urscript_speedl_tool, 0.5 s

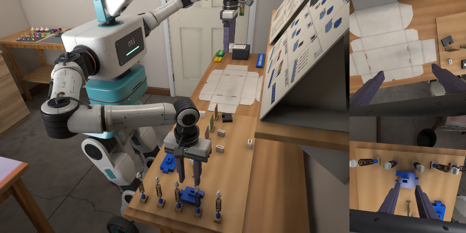R -2 613 538, -1 100 1, -92 -1 40, 40. L 232 417 1199, 0 100 0, -37 0 -93, 128. Base. Camera 700, -5 56 83, 100 8 0

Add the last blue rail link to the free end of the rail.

speedl(in_tool([0.010, -0.014, 0.030, 0.00, 0.00, 0.02]), a=5) # right
rq_move(175) # right
speedl(in_tool([0.000, 0.000, 0.000, 0.00, 0.00, 0.00]), a=5) # left
rq_move(0) # left
set_base([0.000, 0.000, 0.000])
